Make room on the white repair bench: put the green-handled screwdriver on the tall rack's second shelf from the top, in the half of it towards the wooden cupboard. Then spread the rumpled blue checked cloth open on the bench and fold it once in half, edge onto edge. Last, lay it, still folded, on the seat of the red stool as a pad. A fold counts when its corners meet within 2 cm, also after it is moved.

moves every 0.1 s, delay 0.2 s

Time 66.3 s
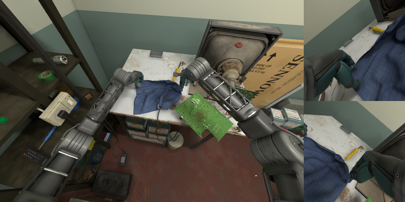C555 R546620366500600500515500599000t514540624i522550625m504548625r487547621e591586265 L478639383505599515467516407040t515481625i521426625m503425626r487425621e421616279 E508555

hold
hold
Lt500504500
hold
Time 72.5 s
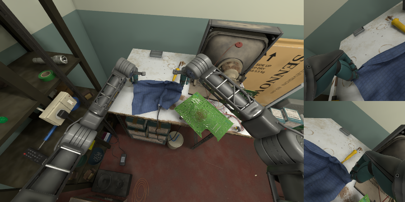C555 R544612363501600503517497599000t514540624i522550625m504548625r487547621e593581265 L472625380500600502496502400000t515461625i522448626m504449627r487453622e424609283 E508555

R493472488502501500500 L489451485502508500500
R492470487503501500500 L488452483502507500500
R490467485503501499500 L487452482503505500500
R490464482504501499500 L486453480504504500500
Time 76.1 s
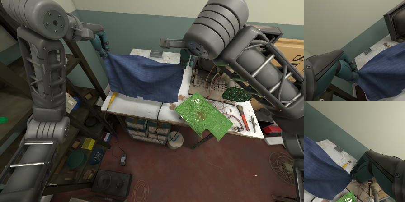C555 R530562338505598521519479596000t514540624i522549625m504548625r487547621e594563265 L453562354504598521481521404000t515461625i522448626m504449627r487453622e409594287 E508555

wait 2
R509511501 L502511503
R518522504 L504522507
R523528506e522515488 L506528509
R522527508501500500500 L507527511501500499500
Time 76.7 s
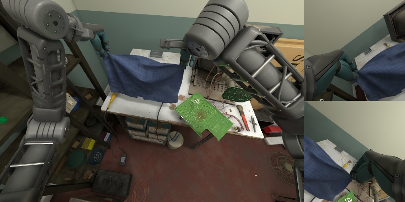C555 R532565338505598521520479596000t514540624i522549625m504548625r487547621e597566263 L454565355504598521481521404000t515461625i522448626m504449627r487453622e408597285 E508555

R517526517504500500500 L507526520504500499500
R512525527506500499500 L506524528506500499500
R508524533508500498500 L506523533508500499500
R508524535509500498500 L506523534509500498500
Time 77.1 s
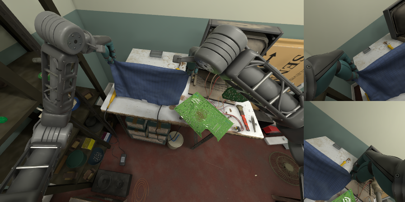C555 R540576344505597524519475595000t514540624i522549625m504548625r487547621e602571260 L457576361505597524481524405000t515461625i522448626m504449627r487453622e409603283 E508555

R507526534509500498500 L507525535510500498500
R507529534509500499500 L507528535510500498500
R506530534510500499500e496514501 L506530534510500498500
R506532534510500498500 L506532534510500498500
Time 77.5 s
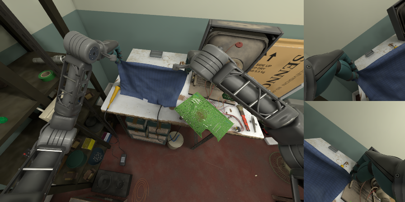C555 R543586358508593535518464592000t514540624i522549625m504548625r487547621e601578261 L460586376507593535482536408000t515461625i522448626m504449627r487453622e411609281 E508555

R506532533510500498500 L506533533510500498500
R506533533510500498500 L506533533510500498500
R506533533510500499500 L506532533509500498500
R506532532509500499500 L506531532509500499500
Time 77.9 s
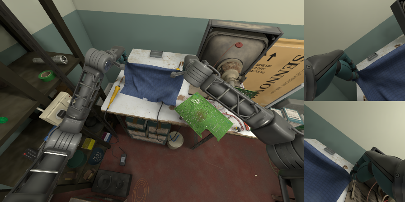C555 R546599373510588547517452586000t514540624i521549625m504548625r487547621e597584262 L463599390510588547483548414000t515460625i522448626m504449627r487453622e414614278 E508555

R505529530508500499500 L505529530508500499500
R505527528508500499500e483511506 L504527528507500499500
R504527527507500499500 L504526527506500499500
R504526527506500499500 L505526527506500499500
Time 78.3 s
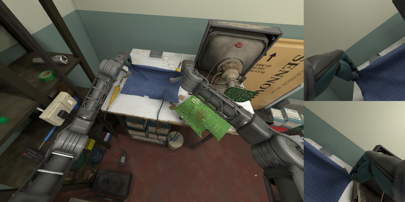C555 R549611386512582557516442580000t514540624i521549625m504548625r487547621e591591264 L465612403511582557484558420000t515460625i522448626m504449627r487453622e420615279 E508555

R504526527506501499500 L505525528506500498500
R504526527507501499500 L504525528506500498500
R504525526506500499500 L503524526506499499500
R504523524506500499500 L503524524506499499500
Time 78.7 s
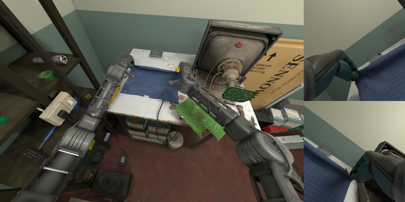C555 R551622397514576563515435575000t514540624i522549625m504548625r487547621e579595267 L467622415513576563485564425000t515460625i522448626m504449627r487453622e428612282 E508555

R503516516 L503517516
hold
hold
hold
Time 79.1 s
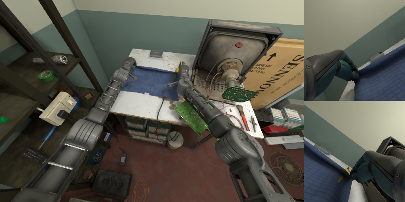C555 R552630406514572568514431571000t514540624i521549625m504548625r487547621e567596270 L469630423514572568486569429000t515460625i522448626m504449627r487453622e436604286 E508555

hold
L500500501
R500500501
hold
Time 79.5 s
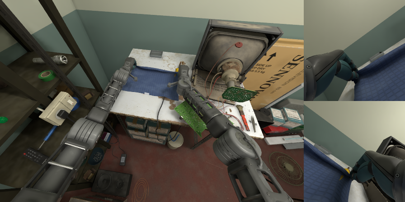C555 R552630406514572568514431571000t514540624i521549625m504548625r487547621e568596270 L468630423514572568486569429000t515460625i522448626m504449627r487454622e436605286 E508555

hold
hold
Rt507541476i496475486m501489493r500502501 Lt506456474i497524487m501515491r500498500
Rt504523489i498491495m500501497r499510502 Lt503475488i498510495m500502496r500491501
Rt501494499i500513500m500513499r499518501 Lt500505498i499488499m500485498r499482501
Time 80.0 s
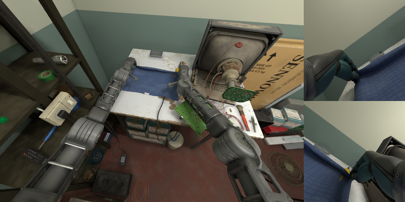C555 R552630406515572568514431570000t514540624i522549625m504548625r487547621e567596270 L469630423514572568486569429000t515460625i522448626m504449627r487453622e436604286 E508555

Rt501478501i500523501m499524502r499524500 Lt500521500i500484499m500479499r499476500
Rt502475501i500522500m500522501r501518500 Lt500525500i500478499m501482499r501483500
Rt501481501i500517500m500516501r501510499 Lt500519500i500484500m500487500r501490499
Rt500494500i500506499m500505499r501505499 Lt500506500i500492501m500495501r501495499
